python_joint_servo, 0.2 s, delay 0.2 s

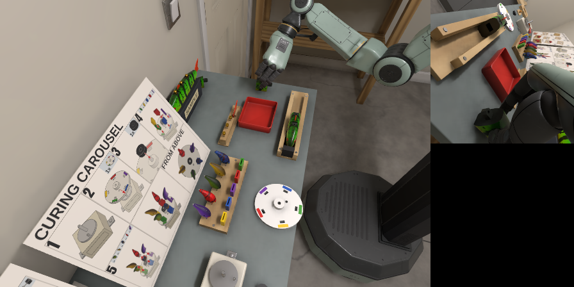R joints 23 19 91 48 -103 -109, 612 -52 43, 42 8 -90, -6 100 7, 12, tips 19 34 149, 20 78 151, 8 52 90, -13 49 79. Torso joints 728. Base. Camera 507 693 669, 24 -55 -80, -94 -32 -6
arm.servo_j([0.396, 0.327, 1.592, 0.844, -1.789, -1.909])
arm.gripper.move(0.012)
arm.move_thumb(0.019, 0.034, 0.149)
arm.move_index(0.020, 0.078, 0.151)
arm.move_middle(0.008, 0.052, 0.090)
arm.move_ring(-0.013, 0.049, 0.079)
torso.move(0.728)
base.move(0.000, 0.000, 0.000)

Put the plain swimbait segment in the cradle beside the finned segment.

arm.servo_j([0.395, 0.330, 1.610, 0.847, -1.802, -1.893])
arm.gripper.move(0.000)
arm.move_thumb(0.021, 0.047, 0.145)
arm.move_index(0.023, 0.066, 0.147)
arm.move_middle(0.008, 0.052, 0.083)
arm.move_ring(-0.013, 0.049, 0.073)
